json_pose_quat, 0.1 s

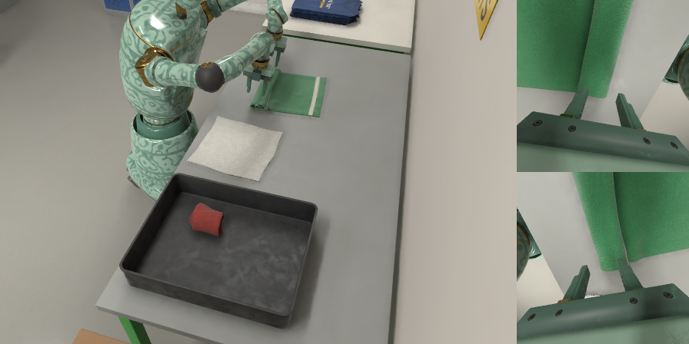R 502 -90 71, -10 -1 -99, 99 1 -10, 50. L 500 128 72, -11 0 -99, -99 -2 11, 50. Base. Camera 877 -1438 1063, -18 67 -72, 96 27 1
{"right": {"position": [0.502, -0.090, 0.071], "rotation": [0.033, -0.702, -0.711, 0.038], "gripper": 0.050}, "left": {"position": [0.500, 0.128, 0.072], "rotation": [0.039, 0.712, -0.700, -0.040], "gripper": 0.050}, "base": [0.000, 0.000, 0.000]}

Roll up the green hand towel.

{"right": {"position": [0.490, -0.091, 0.074], "rotation": [-0.002, -0.703, -0.711, 0.001]}, "left": {"position": [0.489, 0.128, 0.074], "rotation": [0.005, 0.713, -0.701, -0.005]}}
